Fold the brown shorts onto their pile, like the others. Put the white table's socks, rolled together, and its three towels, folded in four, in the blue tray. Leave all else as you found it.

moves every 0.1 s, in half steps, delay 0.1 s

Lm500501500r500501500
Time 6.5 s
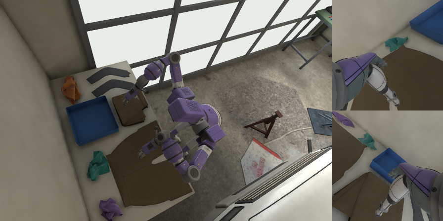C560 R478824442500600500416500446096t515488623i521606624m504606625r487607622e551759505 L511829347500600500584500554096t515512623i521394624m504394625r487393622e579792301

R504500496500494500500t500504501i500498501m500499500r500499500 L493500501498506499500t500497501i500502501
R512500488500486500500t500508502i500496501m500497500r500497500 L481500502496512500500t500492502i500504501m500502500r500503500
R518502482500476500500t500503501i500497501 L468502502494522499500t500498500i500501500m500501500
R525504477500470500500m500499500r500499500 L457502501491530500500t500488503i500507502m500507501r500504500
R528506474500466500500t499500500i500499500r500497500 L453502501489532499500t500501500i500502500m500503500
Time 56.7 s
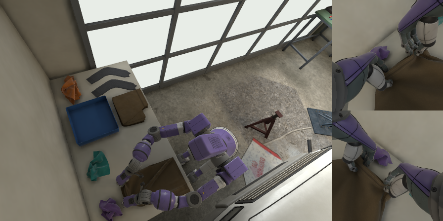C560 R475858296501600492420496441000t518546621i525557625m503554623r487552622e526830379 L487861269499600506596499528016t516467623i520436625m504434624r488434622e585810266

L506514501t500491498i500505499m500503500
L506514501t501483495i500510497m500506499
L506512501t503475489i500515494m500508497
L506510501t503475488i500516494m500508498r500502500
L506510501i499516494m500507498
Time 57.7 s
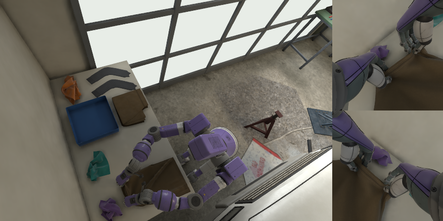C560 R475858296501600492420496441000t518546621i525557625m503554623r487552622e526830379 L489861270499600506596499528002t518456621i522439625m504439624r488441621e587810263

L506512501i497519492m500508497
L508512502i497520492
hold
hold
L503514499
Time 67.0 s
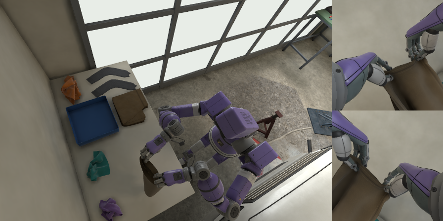C560 R508743312458582460434442451000t517546621i526557626m503553624r487550622e538772395 L523741287443582490578558523000t522456623i531442626m504447624r488449621e617758254

hold
hold
hold
hold
hold
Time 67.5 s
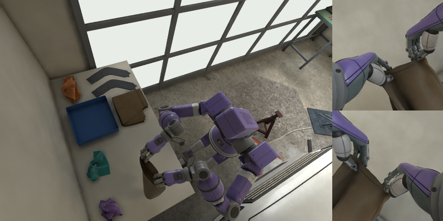C560 R508743312458582460434442451000t517546621i526557626m503553624r487550622e538772395 L523741287443582490578558523000t522456623i531442626m504447624r488449621e617758254

hold
hold
hold
hold
hold
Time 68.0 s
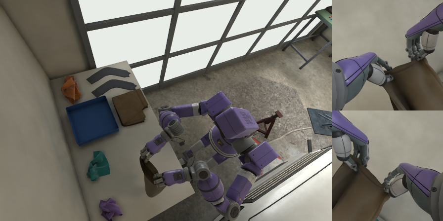C560 R508743312458582460434442451000t517546621i526557626m503553624r487550622e538772395 L523741287443582490578558523000t522456623i531442626m504447624r488449621e617758254

hold
hold
hold
hold
hold
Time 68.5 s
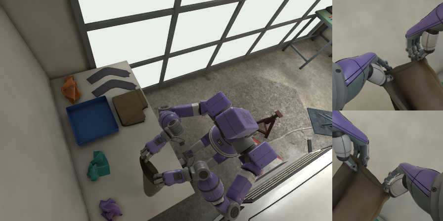C560 R508742312458582460434442451000t517546621i526557626m503553624r487550622e538772395 L523741287443582490578558523000t522456623i531442626m504447624r488449621e617758254

hold
hold
hold
hold
hold
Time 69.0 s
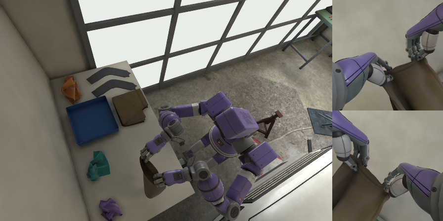C560 R508742312458582460434442451000t517546621i526557626m503553624r487550622e538772395 L523741287443582490578558523000t522456623i531442626m504447624r488449621e617758254

hold
hold
hold
hold
hold
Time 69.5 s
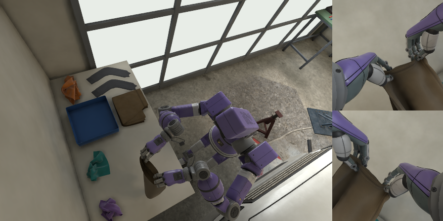C560 R508742312458582460434442451000t517546621i526557626m503553624r487550622e538772395 L523741287443582490578558523000t522456623i531442626m504447624r488449621e617758254

hold
hold
hold
hold
hold
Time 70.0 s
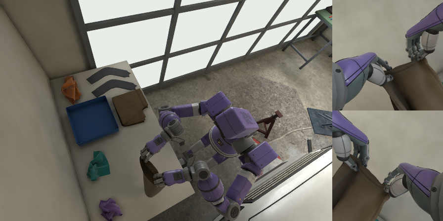C560 R508742312458582460434442451000t517546621i526557626m503553624r487550622e538772395 L523741287443582490578558523000t522456623i531442626m504447624r488449621e617758254

hold
hold
hold
hold
hold
hold
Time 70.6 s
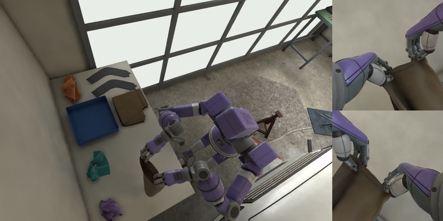C560 R508742312458582460434442451000t517546621i526557626m503553624r487550622e538772395 L523741287443582490578558523000t522456623i531442626m504447624r488449621e617758254

hold
hold
hold
hold
hold
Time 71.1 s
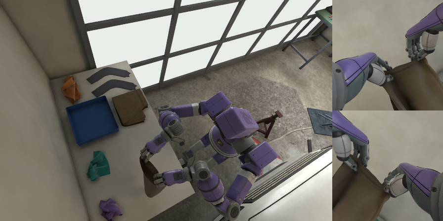C560 R508742312458582460434442451000t517546621i526557626m503553624r487550622e538772395 L523741287443582490578558523000t522456623i531442626m504447624r488449621e617758254

hold
hold
hold
hold
hold
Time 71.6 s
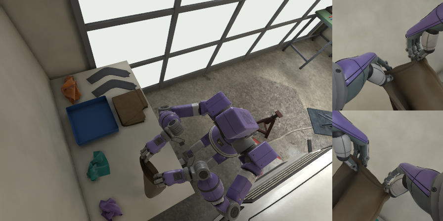C560 R508742312458582460434442451000t517546621i526557626m503553624r487550622e538772395 L523741287443582490578558523000t522456623i531442626m504447624r488449621e617758254

hold
B500499500
B499497500
B498494499
B497492499
B496489499
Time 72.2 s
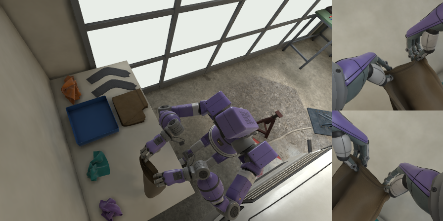C560 R508743313458582460434442451000t517546621i526557626m503553624r487550622e538772396 L523741287443582490578558523000t522456623i531442626m504447624r488449621e616758255

B495487499
B494485498
B493483498
B492481498
B492479498
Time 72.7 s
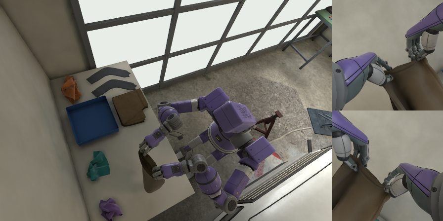C560 R506742321458582461434442452000t517546621i526557626m503553624r487550622e537772404 L521741296443582490579558523000t522456623i531442626m504447624r488449621e614758263

B491476498
B491474497
B490472497
B489471497
B488469497
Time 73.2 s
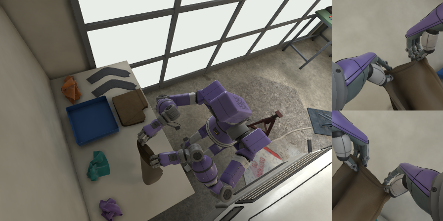C560 R503742336457582461434442452000t517546621i526557626m503553624r487550622e534772418 L517741310443582491579558522000t522456623i531442626m504447624r488449621e610758276

B487468497
B487467497
B486465496
B486463496
B486462496
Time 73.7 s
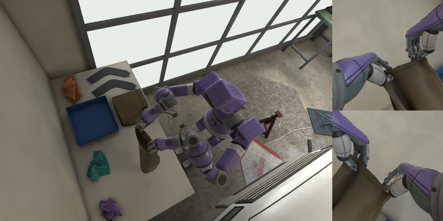C560 R499742358457582461433442453000t517546621i526557626m503553624r487550622e531772442 L513741332443582492579558521000t522456623i531442626m504447624r488449621e605758299

B486461496
B485461496
B484460496
B484460496
B484458496
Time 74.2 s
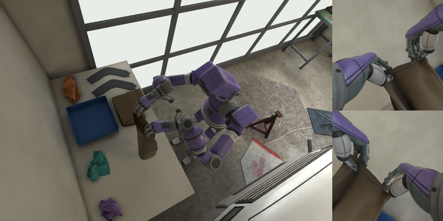C560 R494742381456582462432442454000t517547621i526557626m503553624r487550622e528772465 L508741355443582492579558520000t522456623i531442626m504447624r488449621e600758321

B484458496
B484458495
B484459495
B484458496
B484458496
